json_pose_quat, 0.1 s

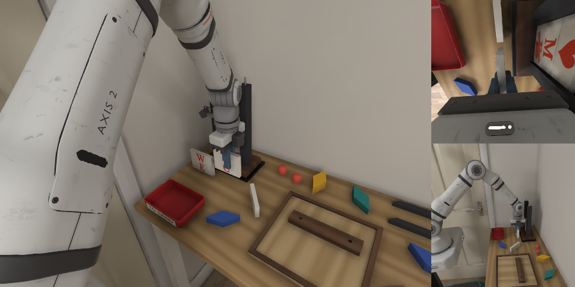R 604 128 81, 0 0 -100, 100 -10 0, 11. Base. Camera 113 -180 526, 68 49 -54, 54 -84 -8
{"arm": {"position": [0.604, 0.128, 0.081], "rotation": [0.002, -0.741, -0.672, 0.000], "gripper": 0.011}, "base": [0.000, 0.000, 0.000]}

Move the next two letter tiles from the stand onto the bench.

{"arm": {"position": [0.604, 0.129, 0.049], "rotation": [0.001, -0.741, -0.672, -0.002], "gripper": 0.000}}
